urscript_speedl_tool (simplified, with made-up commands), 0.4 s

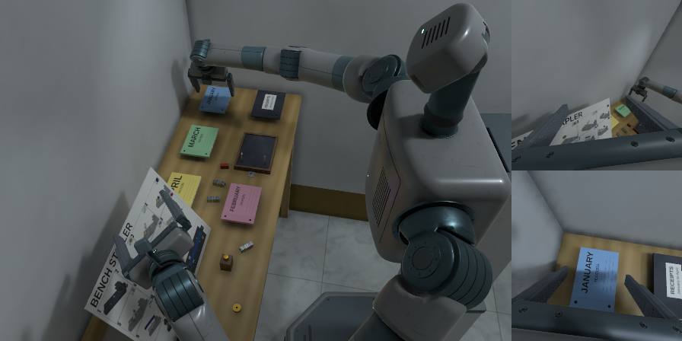R -167 1131 1418, 8 92 38, 98 -1 -19, 128. L -254 817 585, -45 30 84, 73 -43 53, 128. Base. Camera 1203, -1 75 66, 100 1 0

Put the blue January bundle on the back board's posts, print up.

right: speedl(in_tool([-0.018, 0.002, 0.047, 0.01, 0.01, 0.01]), a=5)
right: rq_move(12)
left: speedl(in_tool([0.000, 0.000, 0.000, 0.00, 0.00, 0.00]), a=5)
left: rq_move(0)
set_base([0.000, 0.000, 0.000])
